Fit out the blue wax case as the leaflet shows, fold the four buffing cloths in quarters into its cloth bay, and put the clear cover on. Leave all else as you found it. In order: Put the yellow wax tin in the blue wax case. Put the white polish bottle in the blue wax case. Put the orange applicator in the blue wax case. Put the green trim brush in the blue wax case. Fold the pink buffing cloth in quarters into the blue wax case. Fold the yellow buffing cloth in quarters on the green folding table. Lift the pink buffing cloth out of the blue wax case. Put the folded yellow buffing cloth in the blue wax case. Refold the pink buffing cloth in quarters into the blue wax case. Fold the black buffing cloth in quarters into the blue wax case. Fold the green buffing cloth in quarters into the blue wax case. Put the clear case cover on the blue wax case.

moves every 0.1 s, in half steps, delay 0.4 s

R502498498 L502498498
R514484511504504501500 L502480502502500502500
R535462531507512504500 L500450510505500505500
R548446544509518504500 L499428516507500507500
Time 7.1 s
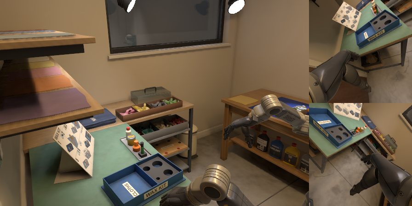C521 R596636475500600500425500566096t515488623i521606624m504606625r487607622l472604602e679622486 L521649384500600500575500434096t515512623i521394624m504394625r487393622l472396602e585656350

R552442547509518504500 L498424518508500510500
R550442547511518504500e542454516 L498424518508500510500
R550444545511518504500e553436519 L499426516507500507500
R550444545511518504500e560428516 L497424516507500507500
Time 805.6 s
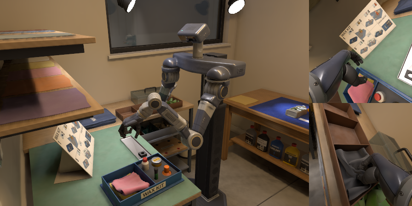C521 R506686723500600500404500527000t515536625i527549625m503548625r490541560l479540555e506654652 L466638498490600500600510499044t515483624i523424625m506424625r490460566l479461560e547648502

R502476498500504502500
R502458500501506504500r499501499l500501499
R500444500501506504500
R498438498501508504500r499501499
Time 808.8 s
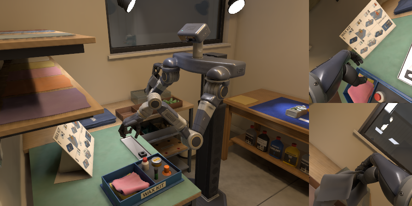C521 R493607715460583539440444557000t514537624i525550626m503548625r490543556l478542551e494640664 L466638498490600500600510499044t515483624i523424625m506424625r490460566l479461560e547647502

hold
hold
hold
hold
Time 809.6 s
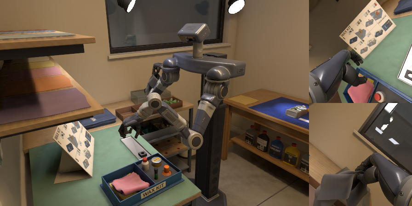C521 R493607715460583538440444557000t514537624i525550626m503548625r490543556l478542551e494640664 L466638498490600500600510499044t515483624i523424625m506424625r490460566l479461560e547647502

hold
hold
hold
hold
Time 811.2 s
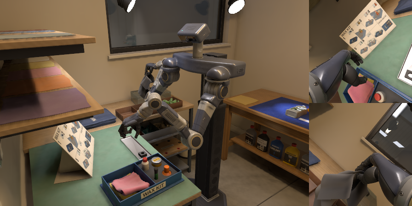C521 R473604699458584534434446552000t514537624i525550626m503548625r490543556l478542551e488643655 L466638498490600500600510499044t515483624i523424625m506424625r490460566l479461560e547647502

R445490450498492500500
R445490450498492500500
R447490449500492500500
R447490449500492500500
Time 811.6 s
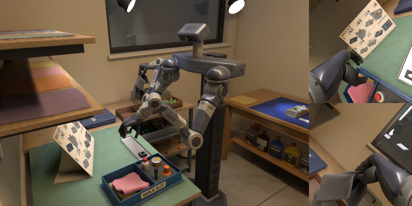C521 R462602689457584532432446549000t514537625i525550626m503548625r490543556l478542551e484644649 L466638498490600500600510499044t515483624i523424625m506424625r490460566l479461560e547647502

R449490447498492500500
R454488444498492500500
R459488439498490498500
R466488434499488496500
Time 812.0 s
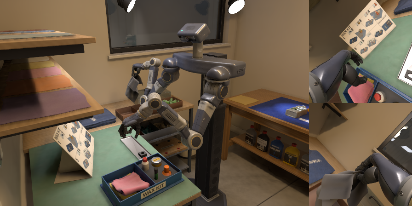C521 R450601678456585529428447546000t515537625i525550626m503548625r490543556l478542551e480644642 L466638498490600500600510499044t515483624i523424625m506424625r490460566l479461560e547647502

R472486433499488496500e459478447
R481486441498488498500e445466395
R488490447499488496500e452462380
R490492447499490496500e471466398 L502500498
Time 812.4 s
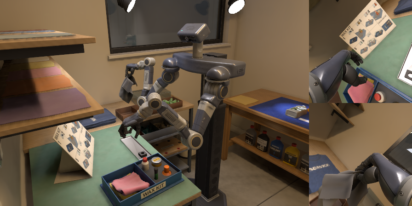C521 R439598663456586524423450540000t515537625i525550626m503548625r490543556l478542551e475642637 L466638498490600500600510499044t515483624i523424625m506424625r490460566l479461560e547648502

R490490439499490496500e485468409
R487486432499488494500e491468413
R486486428499486494500e500470418
R484486426499486494500e507474422
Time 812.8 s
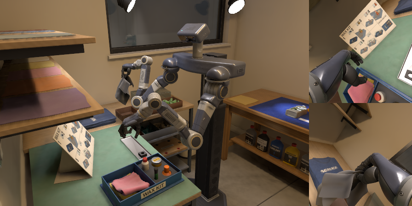C521 R435597651457588519419452534000t515537625i525550626m503548625r490543556l478542551e466635615 L466639498490600500600510499044t515483624i523424625m506424625r490460566l479461560e547648502

R484486426499486494500e514474421
R484486427497486495500e520472418
R486486428497486495500e528472420
R486486428499486494500e534472421
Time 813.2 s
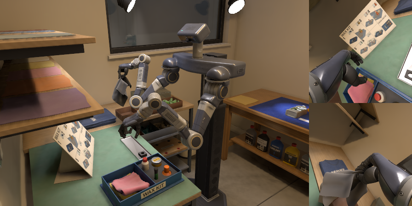C521 R432594637459590515414456527000t515536625i525550626m503548625r490543556l478542551e465628597 L466638498490600500600510499044t515483624i523424625m506424625r490460566l479461560e547648502

R484486427499486494500e537470426
R484486427497486495500e543470427
R486486426499486496500e548468432
R488484426499486496500e549464436
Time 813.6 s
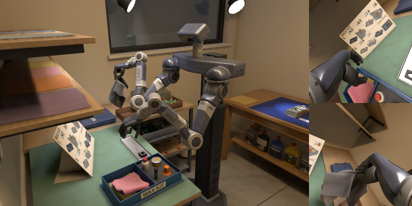C521 R428591618462592509409461517000t515536625i525550626m503548625r490543556l478542551e471622580 L466638498490600500600510499044t515483624i523424625m506424625r490460566l479461560e547647502

R490482429499484496500e550458441
R494482429499482494500e552454445
R498480428499480494500e545454456
R500478429501478494500e542454463
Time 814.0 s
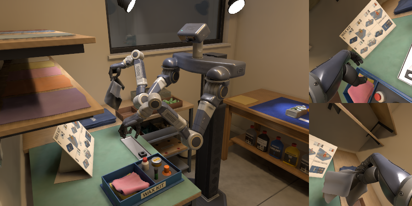C521 R425589604465594504407465509000t515536625i525550626m503547625r490543556l478542551e480614565 L466639498490600500600510499044t515483624i523424625m506424625r490460566l479461560e547648502

R502476429501476494500e539454469
R503476431501476494500e529460479
R505476432499478494500
R506476430499478494500e525464485
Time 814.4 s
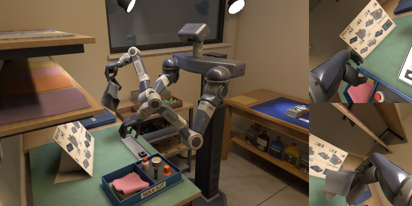C521 R424585588470595499405470495000t515536625i525550626m503547625r490543556l478542551e491604555 L466639498490600500600510499044t515483624i523424625m506424625r490460566l479461560e547648502

R506476430501476494500e536454481
R505476432501476494500
R505480444499482496500
R503486462499488496500
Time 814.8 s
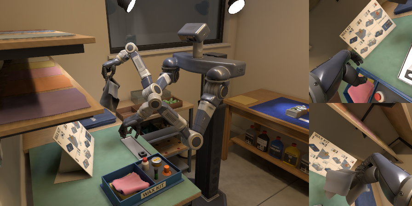C521 R424580572475597495406475478000t516536625i525550626m503547625r490543556l478542551e497596551 L466639498490600500600510499044t515483624i523424625m506424625r490460566l479461560e547647502

R502492482
R500496498500498500500
hold
hold
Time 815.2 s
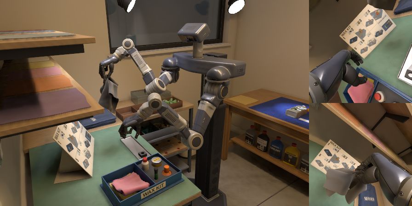C521 R425576559480598493409479465000t516536625i525550626m503547625r490543556l478542551e500589549 L466638498490600500600510499044t515483624i523424625m506424625r490460566l479461560e547647502

hold
hold
hold
hold
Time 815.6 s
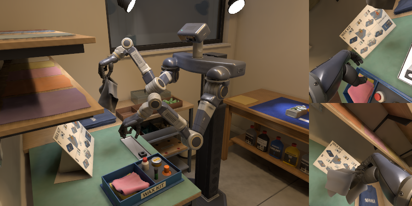C521 R425576558480598493409479464000t516536625i525550626m503547625r490543556l478542551e500589549 L466638498490600500600510499044t515483624i523424625m506424625r490460566l479461560e547647502

hold
hold
hold
hold
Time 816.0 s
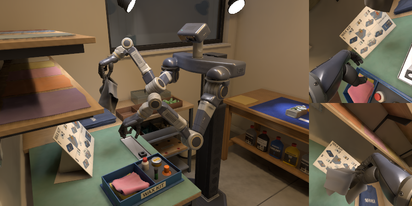C521 R425576558480598492409479464000t516536625i525550626m503547625r490543556l478542551e500589549 L466638498490600500600510499044t515483624i523424625m506424625r490460566l479461560e547647502

hold
hold
hold
hold
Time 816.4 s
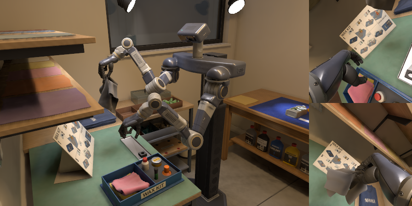C521 R425576558480598492409479464000t516536625i525550626m503547625r490543556l478542551e500589549 L466638498490600500600510499044t515483624i523424625m506424625r490460566l479461560e547647502

hold
hold
hold
hold
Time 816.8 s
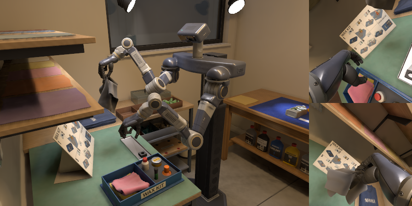C521 R425576558480598492409479464000t516536625i525550626m503547625r490543556l478542551e500589549 L466638498490600500600510499044t515483624i523424625m506424625r490460566l479461560e547647502

hold
hold
hold
hold
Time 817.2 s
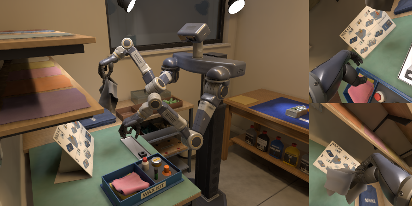C521 R425576558480598492409479464000t516536625i525550626m503547625r490543556l478542551e500589549 L466638498490600500600510499044t515483624i523424625m506424625r490460566l479461560e547647502

hold
hold
hold
hold
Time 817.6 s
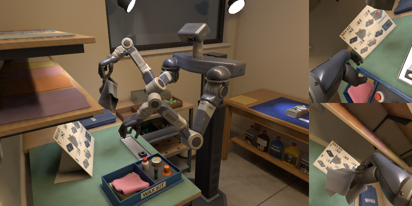C521 R425576558480598492409479464000t516536625i525550626m503547625r490543556l478542551e500589549 L466638498490600500600510499044t515483624i523424625m506424625r490460566l479461560e547647502

hold
hold
hold
hold
